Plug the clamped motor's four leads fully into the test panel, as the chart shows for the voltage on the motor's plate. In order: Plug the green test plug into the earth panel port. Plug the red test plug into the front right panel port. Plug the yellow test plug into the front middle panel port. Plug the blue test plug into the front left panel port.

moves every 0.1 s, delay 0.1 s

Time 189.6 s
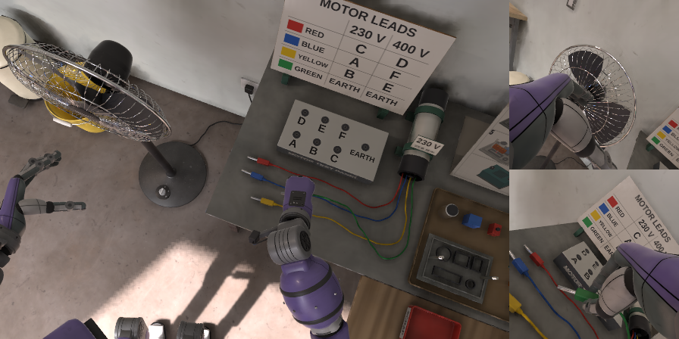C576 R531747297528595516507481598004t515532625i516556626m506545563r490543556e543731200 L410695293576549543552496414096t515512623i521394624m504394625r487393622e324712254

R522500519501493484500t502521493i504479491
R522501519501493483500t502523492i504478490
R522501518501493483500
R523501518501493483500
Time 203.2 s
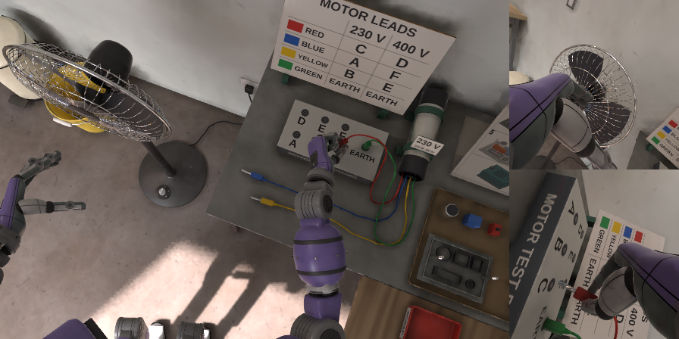C576 R558753331577542548448499585005t517531625i517556626m507545562r490543555e536738214 L410695293576549543552496414096t515512623i521394624m504394625r487393622e324712254

hold
hold
hold
Rt500510497
R500501500501500499500
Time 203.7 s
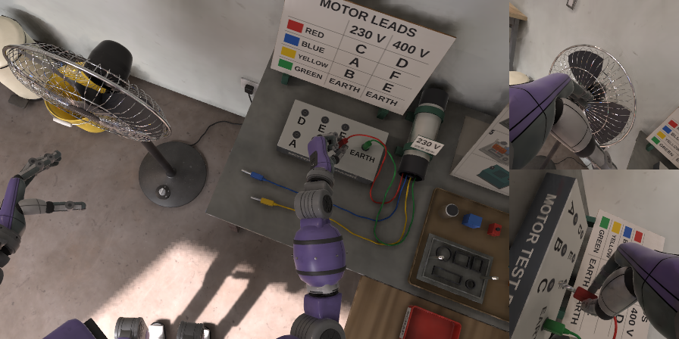C576 R558753331577542548448499585005t517531625i517556626m507545562r490543555e536738214 L410695293576549543552496414096t515512623i521394624m504394625r487393622e324712254

R499502499502500496500
R498502499502500493500
R499502499503500492500
R499503499503500492500
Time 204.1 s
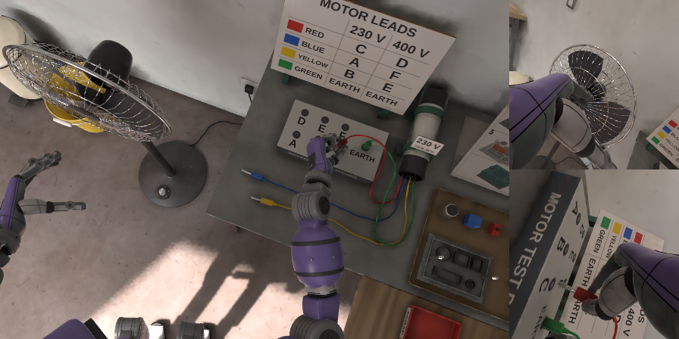C576 R558754331579537549448500585005t517531624i517556626m507545562r490543555e536740214 L410695293576549543552496414096t515512623i521394624m504394625r487393622e324712254

R499503499503500492500
R499503500503500491500
R499502500503500492500
R499502499503500493500
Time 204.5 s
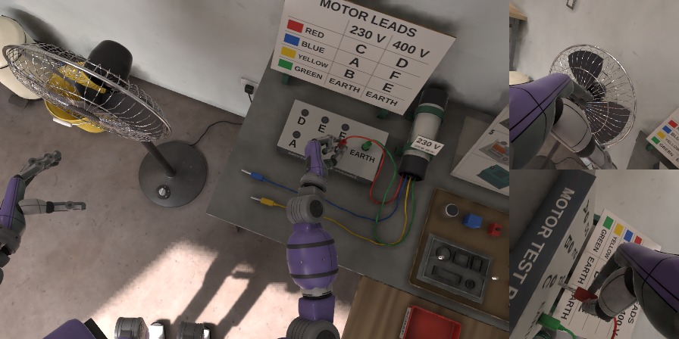C576 R558754331583524550448503585005t517531624i517556626m507545562r490543555e534744212 L410695293576549543552496414096t515512623i521394624m504394625r487393622e324712254

hold
hold
hold
R499503501
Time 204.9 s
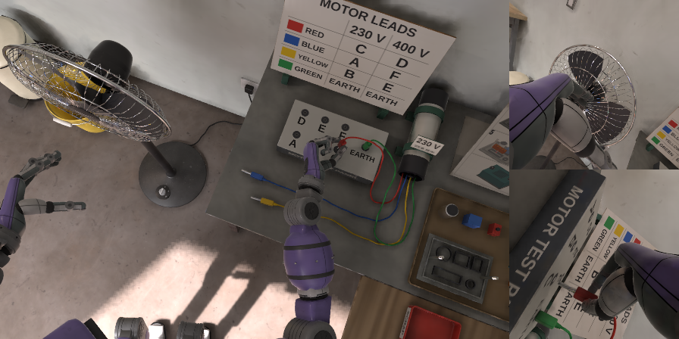C576 R557754330584517551448504585005t517531624i517556626m507545562r490543555e533746212 L410695293576549543552496414096t515512623i521394624m504394625r487393622e324712254

R499505502
R500506501
R500506500
R500507500
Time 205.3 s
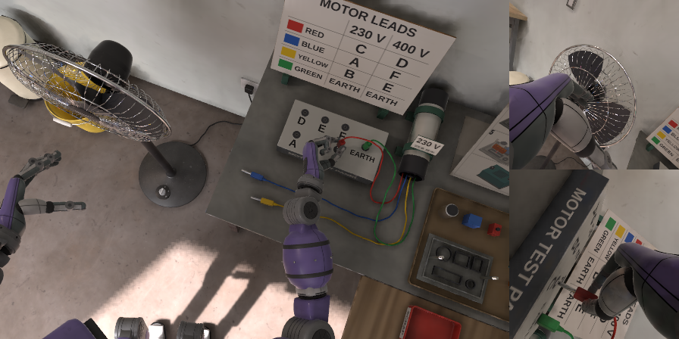C576 R557756331584518551448504585005t517531624i517556626m507545562r490543555e532747212 L410696293576549543552496414096t515512623i521394624m504394625r487393622e324712254

R500507500
hold
R501501500
hold
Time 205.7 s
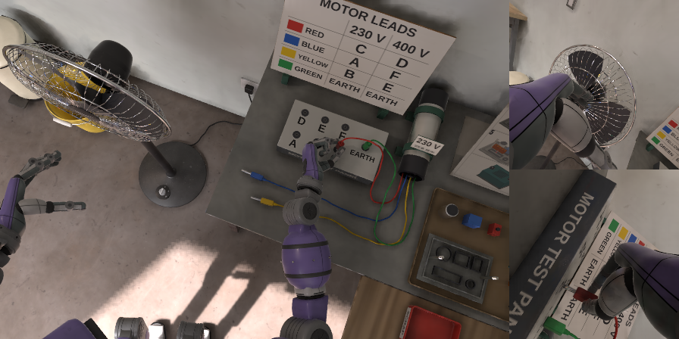C576 R557759331584518551448504585005t516531624i517556626m507545562r490543555e531749212 L410695293576549543552496414096t515512623i521394624m504394625r487393622e324712254

R500500500
Rt501512497i502487495
R500502499t501514496i502485494
R500504499
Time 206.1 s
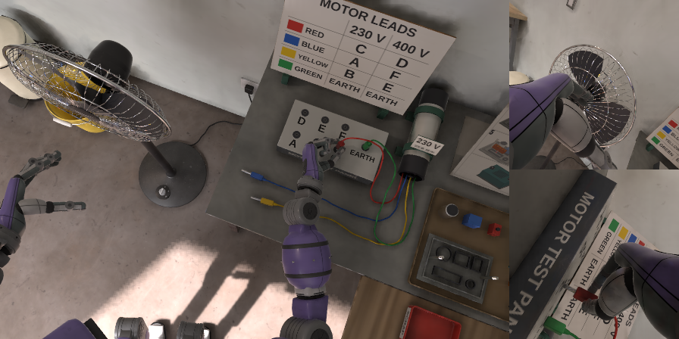C576 R557759331584518551448504585005t517531624i517556626m507545562r490543555e531749212 L410695293576549543552496414096t515512623i521394624m504394625r487393622e324712254

R500506500t501515496
R501508500t502517495i503484493
R501511500t503520494i504481492
R500513500t503522492i504478490e498503500
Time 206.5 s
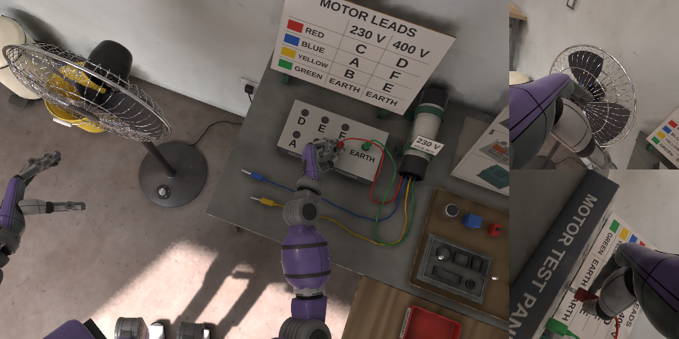C576 R557760331584517551448504585004t516531624i516556625m507545562r490543555e531750212 L410695293576549543552496414096t515512623i521394624m504394625r487393622e324712254

R500514499t503525491i502475488
R501515500t506528489i501472485
R500516500t509531487i505470483
R500517500t511531487i506470484
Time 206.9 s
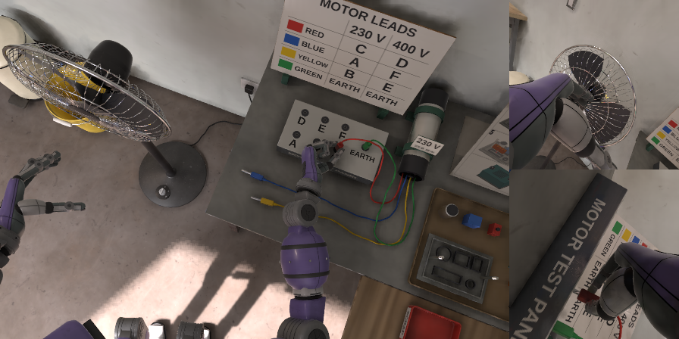C576 R557763331584516551448503585003t511532624i516555625m507545562r490543555e529752212 L410695293576549543552496414096t515512623i521394624m504394625r487393622e324712254

hold
Rt512531487
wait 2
R500505500t506516495i503484494
R500502500t499500500i500499500
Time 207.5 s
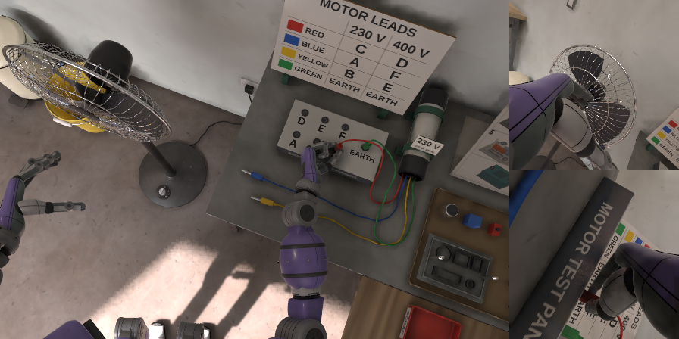C576 R557765331584517551448504585003t512532624i516555625m507545562r490543555e529752212 L410695293576549543552496414096t515512623i521394624m504394625r487393622e324712254

R500501500t500499500i500501500
Rt500499500i499501500
R501500500t501499499i500502499
R499498500t501498499i500502499
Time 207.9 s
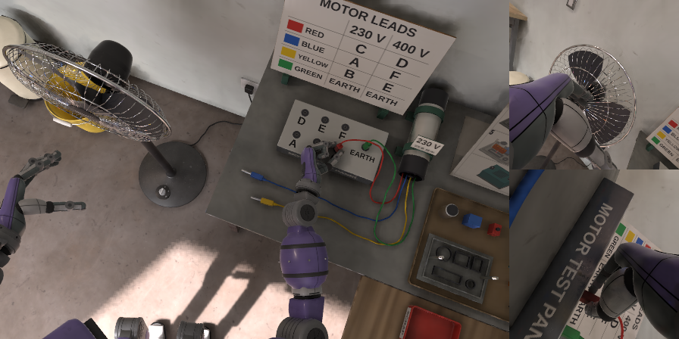C576 R557766330584518551448504585007t511529624i516558626m507545562r490543555e529752212 L410695293576549543552496414096t515512623i521394624m504394625r487393622e324712254

R493495496t502493500i499511499m500499504r500498504
R486491491500501501500t503489500i499515500r500499505
R482490488499502505500t502488500i499516500m500499507r500499505
R481490487499503510500t502493500m500500506r500499506
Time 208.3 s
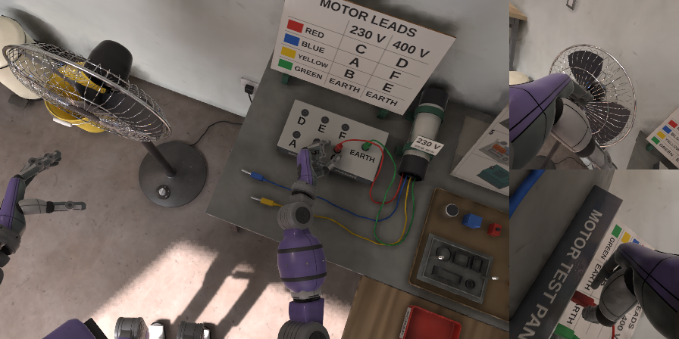C576 R553763328585519550449503586022t513520624i515570625m507544566r490542559e530752210 L410695293576549543552496414096t515512623i521394624m504394625r487393622e324712254

R484492488498505514500m500500506r500499505
R486493489498506516500m500500504r500499504
R488493491498506516500t500501500
R488495490497506517500m500500502
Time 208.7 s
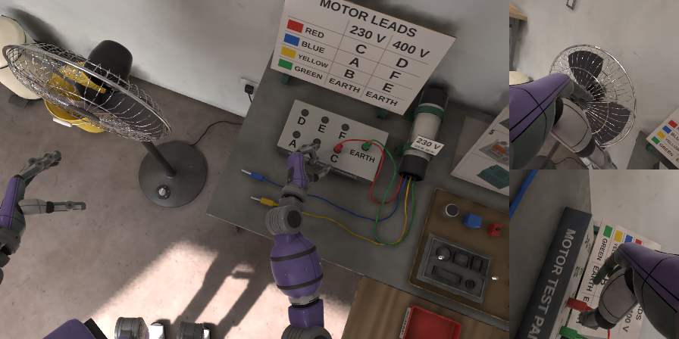C576 R546760322582538543455495589030t515516624i515577625m507544573r490540565e532750208 L410695293576549543552496414096t515512623i521394624m504394625r487393622e324712254

R489496490497506517500
R489497490498505517500
R490497490498505517500
R491497490497506517500
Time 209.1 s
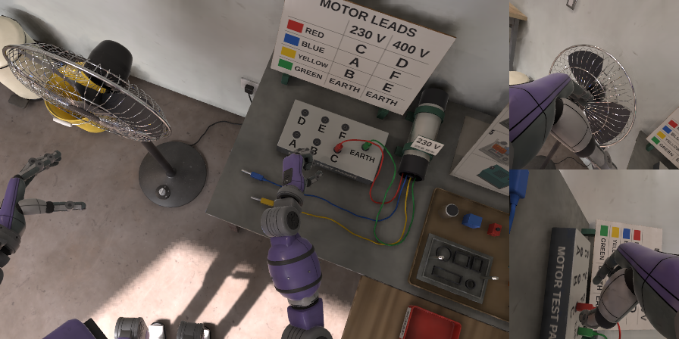C576 R541759318572559535465488593029t515517624i515577625m507544575r490540566e532750209 L410695293576549543552496414096t515512623i521394624m504394625r487393622e324712254

R492497491498506517500
R492498490498506517500
R492499490497506517500
R493499490497506517500
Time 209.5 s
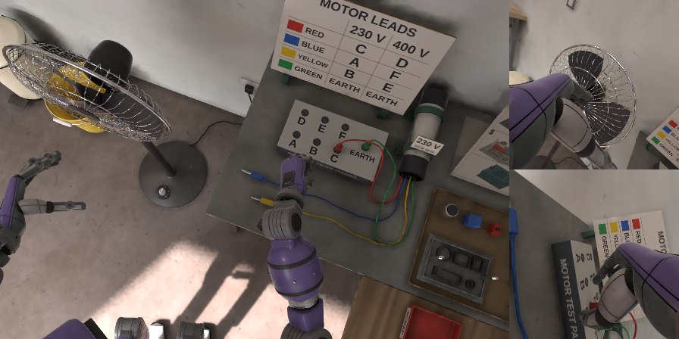C576 R536759313557577527477483596029t515517624i515577625m507544575r490540566e532750209 L410695293576549543552496414096t515512623i521394624m504394625r487393622e324712254

R493499491498506517500
R492499490498506517500
R492499490498506517500
R493499490497506517500
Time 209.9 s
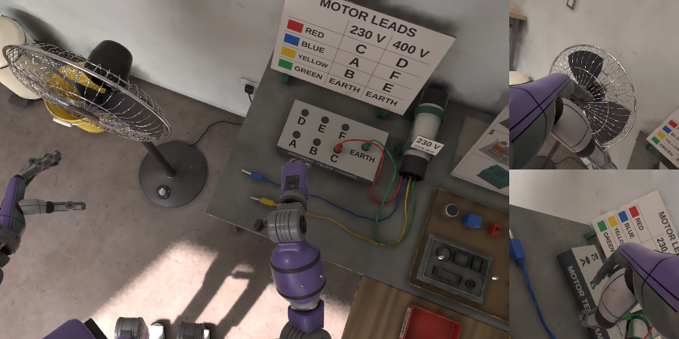C576 R532759308537591520491482598029t515517624i515577625m507544575r490540566e531751209 L410695293576549543552496414096t515512623i521394624m504394625r487393622e324712254

R494500490497505516500
R493500490498506517500
R492500490498506517500
R493500490498505516500
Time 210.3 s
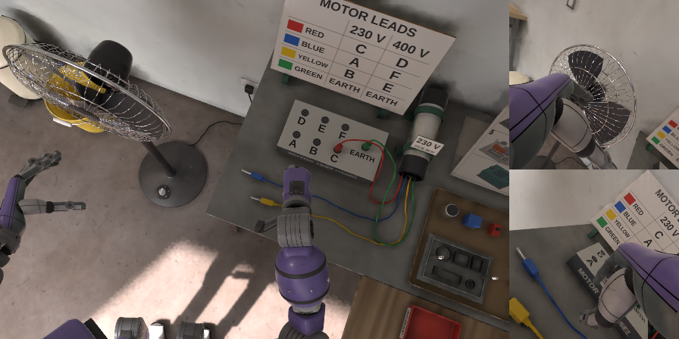C576 R528759304514598515504484599029t515517624i515577625m507544575r490540566e530752209 L410695293576549543552496414096t515512623i521394624m504394625r487393622e324712254

R493502489497506517500
R492503489497506517500
R492504489498506517500
R492507489498506517500
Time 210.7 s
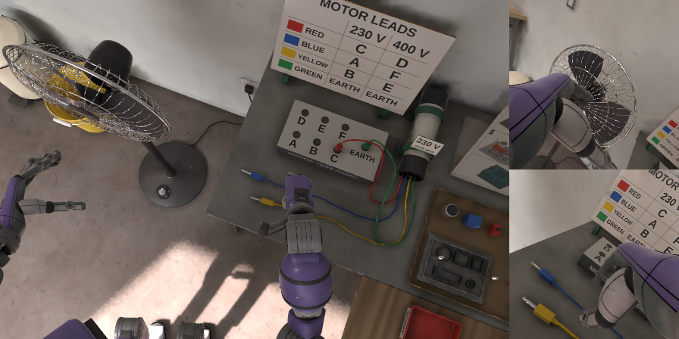C576 R523760299490599512516490598029t515517624i515577625m507544575r490540566e529755207 L410695293576549543552496414096t515512623i521394624m504394625r487393622e324712254

R493510489497505517500
R495513491497505516500
R497516494498504512500
R498517497499503508500
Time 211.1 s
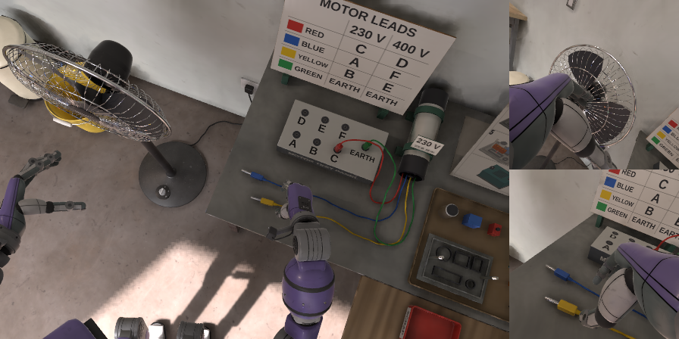C576 R520765295467594511526498597029t515517624i515577625m507544575r490540566e526760203 L410695293576549543552496414096t515512623i521394624m504394625r487393622e324712254

R500511499500502504500
R500503500
hold
hold
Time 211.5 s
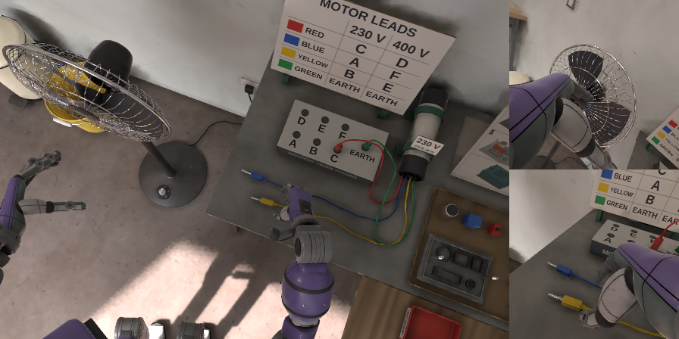C576 R519768294462592511528500596029t515517624i515577625m507544575r490540566e524763201 L410695293576549543552496414096t515512623i521394624m504394625r487393622e324712254

R495509501t500502500i500498500
R490519502t500504500i500496500
R489521503t500504500
R490519503t500504500i500496500
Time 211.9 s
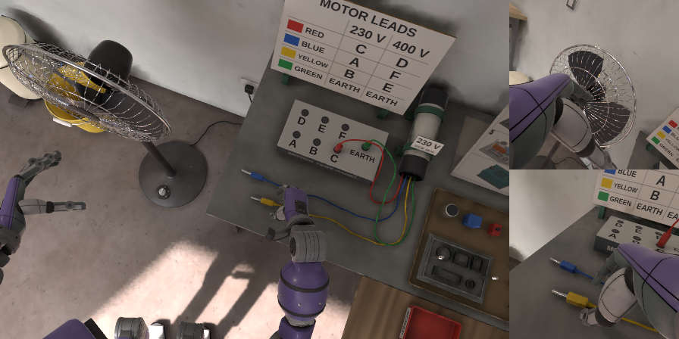C576 R516773295462592511528500596025t515519624i515574625m507544575r490540566e522764201 L410695293576549543552496414096t515512623i521394624m504394625r487393622e324712254

R493515502t500503500i500496500
R495510501t500503500
R497505501t500503500i500496500
R499502500t500503500
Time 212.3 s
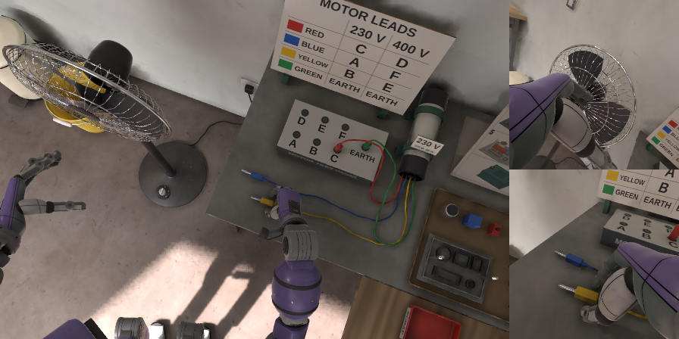C576 R514779296462592511528500596019t515523624i515570625m507544575r490540566e519767199 L410695293576549543552496414096t515512623i521394624m504394625r487393622e324712254

Rt500504500i500497500
Ri500497500
Rt500504500i500496500
Rt500505500
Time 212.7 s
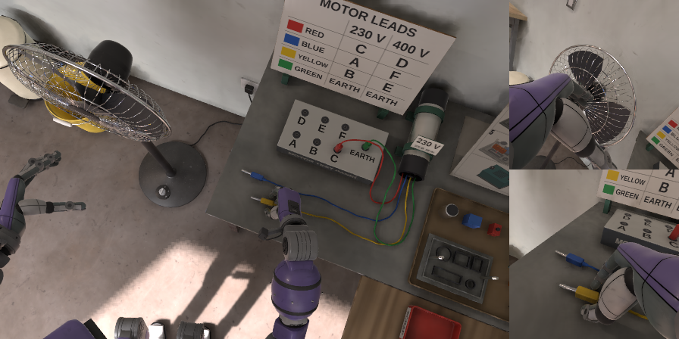C576 R513779295462592511528500596015t515524624i515566625m507544575r490540566e519767199 L410695293576549543552496414096t515512623i521394624m504394625r487393622e324712254

Ri500496500
Rt500505500i501496500
Rt499506500
Rt499506500i500496501
